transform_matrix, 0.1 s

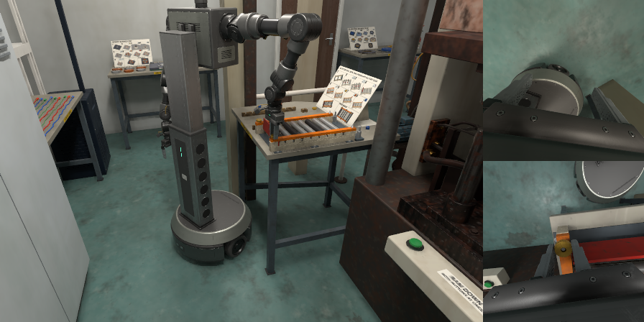R 39 -502 947, 0 0 -100, 40 92 0, 29. L -20 384 562, 0 0 -100, 98 17 0, 110. Base. Camera -1024 -1353 1549, 62 63 -48, 70 -71 -2
right matrix: -0.917 0.398 0.004 0.039 0.398 0.917 0.000 -0.502 -0.004 0.002 -1.000 0.947; gripper: 0.029
left matrix: -0.175 0.985 -0.002 -0.020 0.985 0.175 -0.003 0.384 -0.003 -0.003 -1.000 0.562; gripper: 0.110
base: 0.000 0.000 0.000

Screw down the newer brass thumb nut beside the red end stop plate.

right matrix: -0.738 0.675 -0.004 0.038 0.675 0.738 0.002 -0.501 0.005 -0.001 -1.000 0.947; gripper: 0.019
left matrix: -0.175 0.985 -0.002 -0.020 0.985 0.175 -0.004 0.384 -0.003 -0.003 -1.000 0.562
